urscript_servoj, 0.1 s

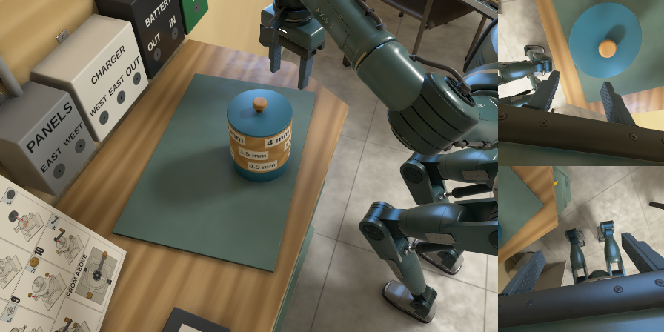R joints 146 0 -118 64 -30 98 -127, 416 14 340, 0 0 -100, 0 -100 0, 110. L joints -14 124 33 93 124 -101 -74, 391 396 271, 1 0 -100, 100 -7 1, 60. Torso joints 261. Base. Camera 45 897 776, 41 -45 -80, -76 -65 -2
servoj([2.5548, 0.0085, -2.0627, 1.1141, -0.5188, 1.7100, -2.2223]) # right
rq_move(0) # right
servoj([-0.2487, 2.1562, 0.5723, 1.6175, 2.1628, -1.7696, -1.2845]) # left
rq_move(116) # left
set_torso([0.261])
set_base([0.000, 0.000, 0.0000])

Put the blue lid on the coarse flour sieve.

servoj([-0.2433, 2.1606, 0.5758, 1.6199, 2.1720, -1.7766, -1.2783]) # left
set_base([0.000, 0.000, 0.0001])
